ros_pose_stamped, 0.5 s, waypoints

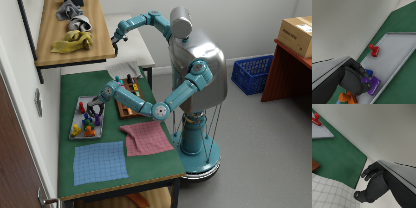R 511 -388 937, 0 0 -100, 100 -9 0, 44, tips 15 17 125, 22 76 125, 4 77 125. L 668 155 866, 0 0 -100, -94 34 0, 13, tips 16 -31 124, 21 -58 125, 3 -61 125. Base. Camera 660 1445 1901, -20 -77 -61, -97 25 1
right_pose: {position: {x: 0.5108, y: -0.3881, z: 0.9374}, orientation: {x: -0.739, y: -0.674, z: 0.002, w: 0.001}}
right_gripper: {position: 0.0438}
right_thumb: {thumb_x: 0.0149, thumb_y: 0.0174, thumb_z: 0.1245}
right_index: {index_x: 0.0217, index_y: 0.0758, index_z: 0.1253}
right_middle: {middle_x: 0.0038, middle_y: 0.0765, middle_z: 0.1252}
left_pose: {position: {x: 0.6676, y: 0.1552, z: 0.8657}, orientation: {x: 0.574, y: -0.819, z: -0.001, w: 0.000}}
left_gripper: {position: 0.0134}
left_thumb: {thumb_x: 0.0157, thumb_y: -0.0308, thumb_z: 0.1237}
left_index: {index_x: 0.0211, index_y: -0.0576, index_z: 0.1247}
left_middle: {middle_x: 0.0034, middle_y: -0.0608, middle_z: 0.1251}
base: {forward: 0.0000, left: 0.0000, turn_left: 0.000}

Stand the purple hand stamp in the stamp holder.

right_thumb: {thumb_x: 0.0150, thumb_y: 0.0176, thumb_z: 0.1242}
right_index: {index_x: 0.0217, index_y: 0.0760, index_z: 0.1253}
right_middle: {middle_x: 0.0038, middle_y: 0.0769, middle_z: 0.1251}
left_pose: {position: {x: 0.6603, y: 0.1498, z: 0.9087}, orientation: {x: 0.574, y: -0.819, z: -0.001, w: 0.000}}
left_gripper: {position: 0.0005}
left_thumb: {thumb_x: 0.0165, thumb_y: -0.0430, thumb_z: 0.1200}
left_index: {index_x: 0.0205, index_y: -0.0499, index_z: 0.1220}
left_middle: {middle_x: 0.0039, middle_y: -0.0557, middle_z: 0.1231}
